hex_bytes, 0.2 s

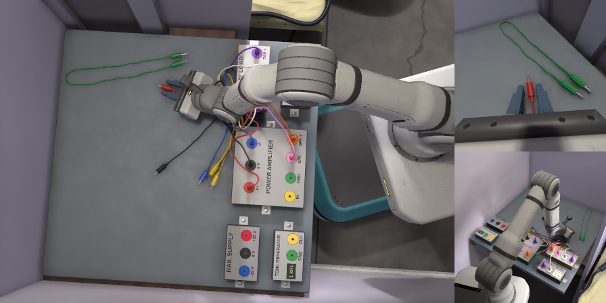R -161 1412 302, -72 62 31, 39 0 92, 21. Base. Camera 1427, -1 100 10, 100 1 0

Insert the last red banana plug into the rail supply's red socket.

800800800800800800FFF800800800
